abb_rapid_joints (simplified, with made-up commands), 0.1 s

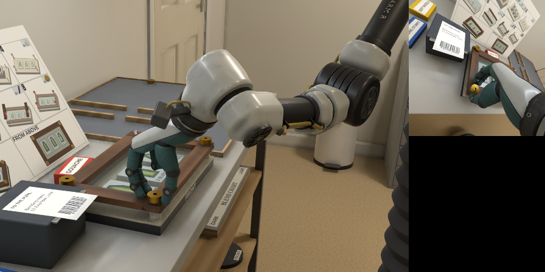R joints 34 9 68 -29 -95 79, 530 -410 68, 0 1 -100, 4 -100 -1, 30, tips 15 24 124, 24 69 125, 6 69 125, -10 43 58, -22 41 52. Torso joints 389. Base. Camera 1056 69 434, -76 -55 -35, -60 80 3
MoveAbsJ [33.6,9.2,67.9,-28.7,-95.2,79.3], v10, fine, tool0;
g_MoveTo 29.7;
Set_thumb [14.8,24.1,124.4];
Set_index [23.6,69.1,125.3];
Set_middle [6.0,68.6,124.9];
Set_ring [-9.6,42.7,57.5];
Set_little [-21.6,41.0,52.0];
Set_torso [388.7];
Set_base [0.0,0.0,0.0];

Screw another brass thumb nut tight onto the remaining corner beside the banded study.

MoveAbsJ [24.8,13.6,82.4,-16.7,-84.4,52.6], v600, fine, tool0;
g_MoveTo 31.5;
Set_thumb [14.8,23.9,124.4];
Set_index [23.6,69.5,125.4];
Set_middle [6.0,70.5,124.9];
Set_ring [-9.7,40.8,63.6];
Set_little [-21.4,40.4,55.1];
Set_base [-0.2,0.0,0.0];
